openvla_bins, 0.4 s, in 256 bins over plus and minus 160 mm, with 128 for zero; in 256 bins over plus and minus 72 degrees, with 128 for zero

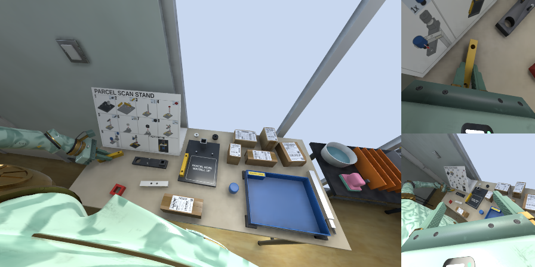R 303 -12 174, -64 -19 75, 77 -21 60, 110. L -453 115 660, 45 41 79, 39 70 -59, 15. Base. Head 22 49. Camera 593, 0 -65 -76

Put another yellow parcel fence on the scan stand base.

128 128 128 128 128 128 255 140 118 110 128 129 129 0 128 128 128 128 128
